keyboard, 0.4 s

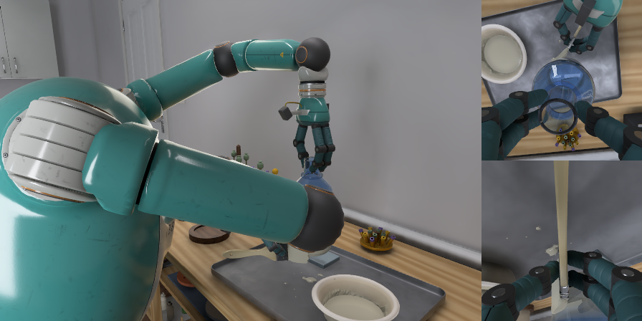R 82 367 729, 57 82 5, 1 -7 100, 1, tips 0 -8 145, 12 10 146, -12 10 146. L 154 167 742, 0 100 0, -42 0 91, 26, tips 0 21 145, 12 -22 146, -12 -22 147. Base. Camera 447, -1 21 98, 100 3 0

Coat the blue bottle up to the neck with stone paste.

R> d4 r31 s64 i5 q1 j19 x1 L> a1 e11 x15
